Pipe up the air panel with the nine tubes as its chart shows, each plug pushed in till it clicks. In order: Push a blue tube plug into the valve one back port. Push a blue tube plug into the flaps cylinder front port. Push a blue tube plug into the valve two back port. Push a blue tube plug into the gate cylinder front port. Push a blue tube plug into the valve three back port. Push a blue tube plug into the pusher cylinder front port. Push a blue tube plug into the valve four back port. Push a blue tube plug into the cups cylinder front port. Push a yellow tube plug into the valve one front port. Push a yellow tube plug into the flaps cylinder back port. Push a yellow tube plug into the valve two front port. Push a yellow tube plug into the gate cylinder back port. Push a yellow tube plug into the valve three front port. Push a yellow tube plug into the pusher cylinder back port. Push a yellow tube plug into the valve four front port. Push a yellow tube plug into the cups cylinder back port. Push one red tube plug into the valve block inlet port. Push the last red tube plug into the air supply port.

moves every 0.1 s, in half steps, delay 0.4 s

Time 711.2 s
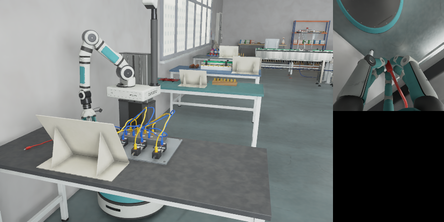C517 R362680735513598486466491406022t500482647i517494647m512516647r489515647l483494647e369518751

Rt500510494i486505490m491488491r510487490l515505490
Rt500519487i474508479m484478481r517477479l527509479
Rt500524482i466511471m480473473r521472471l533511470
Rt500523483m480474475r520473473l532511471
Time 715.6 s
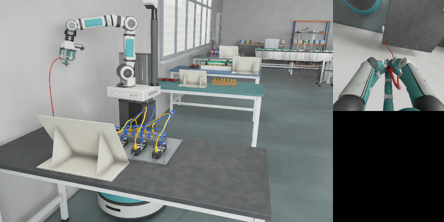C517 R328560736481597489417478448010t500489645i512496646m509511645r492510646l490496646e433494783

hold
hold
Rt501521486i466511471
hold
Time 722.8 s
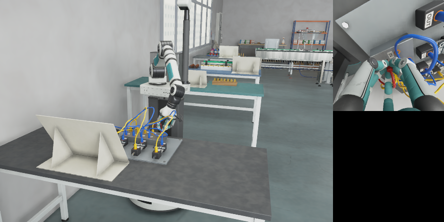C517 R494648648464593504407464508009t500489645i512496646m509511645r492510646l490497646e499534730

hold
hold
hold
hold
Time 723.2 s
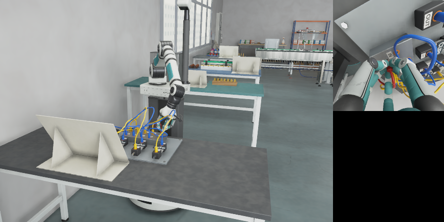C517 R494648648464593503407464508009t500489645i512496646m509511645r492510646l490497646e499534730

hold
hold
hold
hold
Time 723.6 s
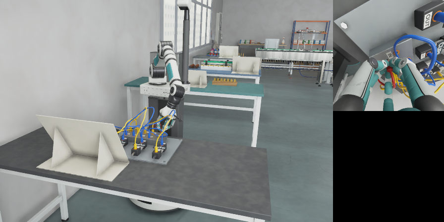C517 R494648648464593503407464508009t500489645i512496646m509511645r492510646l490497646e499534730

hold
hold
hold
hold
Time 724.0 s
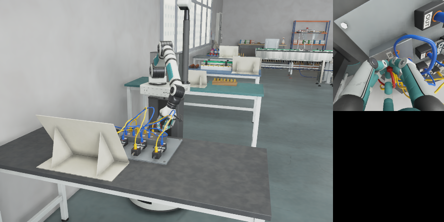C517 R494648648464593503407464508009t500489645i512496646m509511645r492510646l490497646e499534731

hold
hold
hold
hold
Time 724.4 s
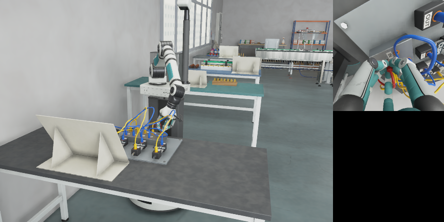C517 R494648648464593503407464508009t500489645i512496646m509511645r492510646l490497646e499534731

hold
hold
hold
hold
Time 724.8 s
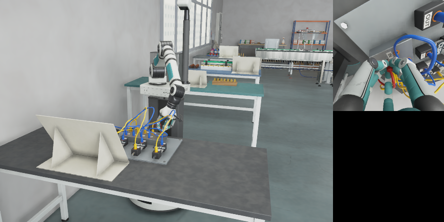C517 R494648648464593503407464508009t500489645i512496646m509511645r492510646l490497646e499534731

hold
hold
hold
hold
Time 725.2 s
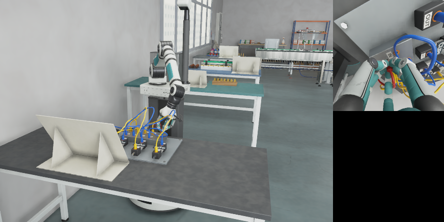C517 R494648648464593503407464508009t500489645i512496646m509511645r492510646l490497646e499534731

hold
hold
hold
hold
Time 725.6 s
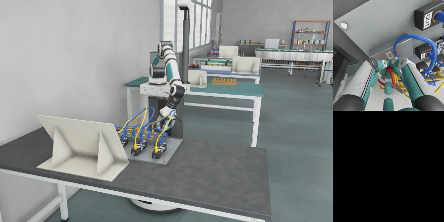C517 R494648648464593503407464508009t500489645i512496646m509511645r492510646l490497646e499534731

hold
hold
hold
hold
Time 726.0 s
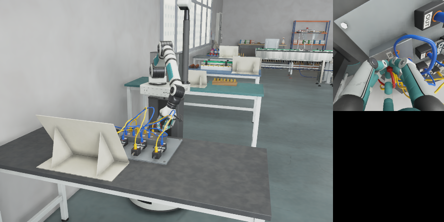C517 R494648648464593503407464508009t500489645i512496646m509511645r492510646l490497646e499534731

hold
hold
hold
hold
